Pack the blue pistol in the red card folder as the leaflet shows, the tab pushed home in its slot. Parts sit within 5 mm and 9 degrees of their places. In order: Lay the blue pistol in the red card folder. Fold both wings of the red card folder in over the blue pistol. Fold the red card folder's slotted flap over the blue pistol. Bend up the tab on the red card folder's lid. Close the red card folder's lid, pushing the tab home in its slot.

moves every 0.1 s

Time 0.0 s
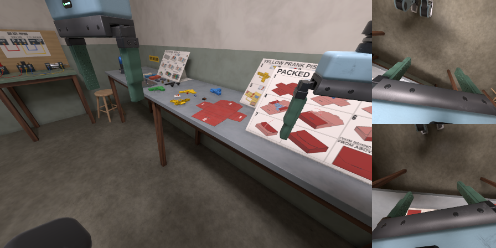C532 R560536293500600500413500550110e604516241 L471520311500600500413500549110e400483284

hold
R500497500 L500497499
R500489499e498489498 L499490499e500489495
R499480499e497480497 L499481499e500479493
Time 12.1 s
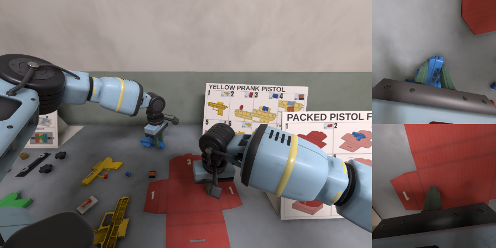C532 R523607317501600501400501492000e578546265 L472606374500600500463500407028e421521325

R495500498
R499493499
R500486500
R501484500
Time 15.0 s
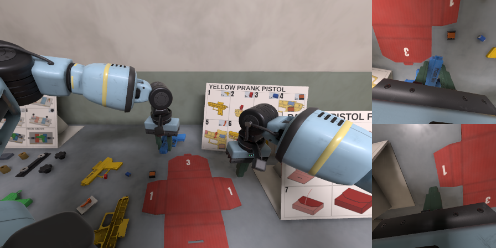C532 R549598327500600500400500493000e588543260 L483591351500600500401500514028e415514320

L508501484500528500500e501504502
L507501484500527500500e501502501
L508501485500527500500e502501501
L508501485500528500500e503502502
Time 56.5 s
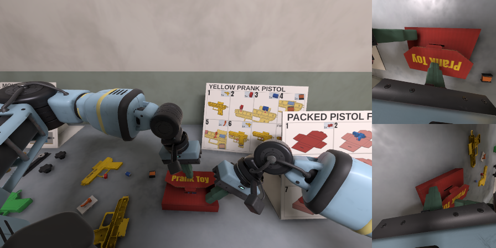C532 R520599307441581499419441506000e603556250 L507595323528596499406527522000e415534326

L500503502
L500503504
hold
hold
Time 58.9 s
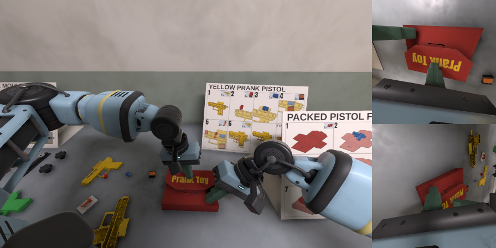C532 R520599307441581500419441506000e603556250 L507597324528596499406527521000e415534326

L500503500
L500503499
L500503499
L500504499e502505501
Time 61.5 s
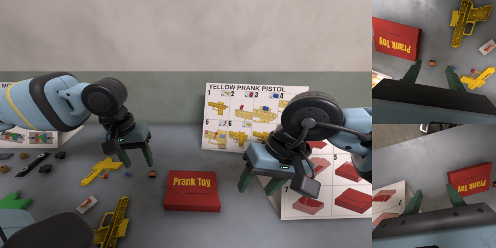C532 R547580302486599501401486504060e606530246 L468580322515599499401515504060e384535308

R500500500
hold
L500500500
hold
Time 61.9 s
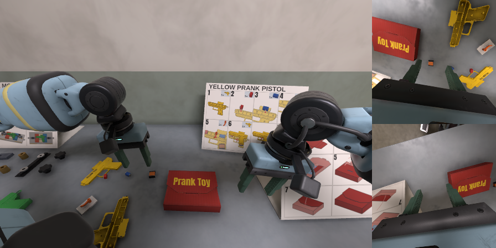C532 R547580302486599501401486504060e606530246 L467580322514599499401514504060e384536308

hold
hold
hold
hold
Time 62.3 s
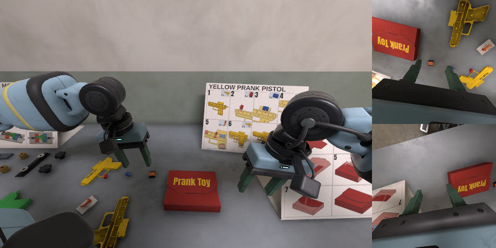C532 R547580302486599501401486504060e606530246 L467580322514599499401514504060e384536308

done
